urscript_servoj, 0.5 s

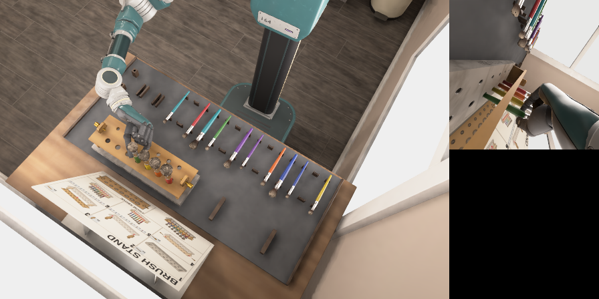R joints 34 53 -36 90 129 -43 -156, 628 -161 130, 89 40 -22, -41 91 -3, 4, tips 16 32 124, 16 59 125, 6 45 65, -10 42 57, -22 41 52. Torso joints 655. Base. Camera 857 191 1083, -36 -14 -92, -48 88 6
servoj([0.5898, 0.9205, -0.6351, 1.5742, 2.2547, -0.7471, -2.7256])
rq_move(244)
set_thumb([0.016, 0.032, 0.124])
set_index([0.016, 0.059, 0.125])
set_middle([0.006, 0.045, 0.065])
set_ring([-0.010, 0.042, 0.057])
set_little([-0.022, 0.041, 0.052])
set_torso([0.655])
set_base([0.000, 0.000, 0.0000])

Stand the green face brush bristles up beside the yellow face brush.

servoj([0.5788, 0.9071, -0.6314, 1.5604, 2.2528, -0.7504, -2.7435])
rq_move(255)
set_thumb([0.016, 0.036, 0.124])
set_index([0.016, 0.055, 0.125])
set_ring([-0.011, 0.042, 0.057])
set_little([-0.021, 0.041, 0.052])
set_base([0.000, 0.000, 0.0001])
